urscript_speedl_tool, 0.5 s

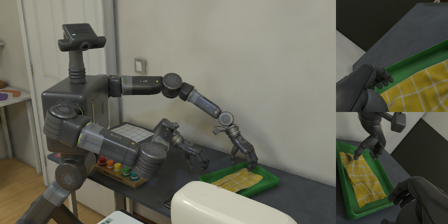R 131 715 1253, 24 97 -8, 93 -25 -27, 37, tips 15 21 124, 21 73 125, 4 73 125, -13 73 121, -28 75 110. L 334 752 1327, 1 100 -2, -71 2 71, 73, tips 15 -3 124, 21 -91 125, 4 -91 125, -13 -92 122, -28 -92 108. Base. Camera 831, 0 35 94, 100 0 0

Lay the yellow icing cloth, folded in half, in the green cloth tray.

speedl(in_tool([0.016, 0.046, 0.058, 0.19, -0.04, 0.23]), a=5) # right
rq_move(133) # right
set_thumb([-0.001, -0.009, 0.000]) # right
set_index([0.000, 0.007, 0.000]) # right
set_middle([0.000, 0.007, 0.000]) # right
set_ring([0.000, 0.009, 0.000]) # right
set_little([0.000, 0.009, 0.000]) # right
speedl(in_tool([-0.110, 0.043, -0.043, 0.39, 0.00, 0.08]), a=5) # left
rq_move(120) # left
set_thumb([-0.001, -0.019, 0.001]) # left
set_index([0.000, 0.019, 0.000]) # left
set_middle([0.000, 0.024, 0.000]) # left
set_ring([0.000, 0.022, 0.000]) # left
set_little([0.000, 0.019, 0.001]) # left
set_base([0.000, 0.000, 0.000])
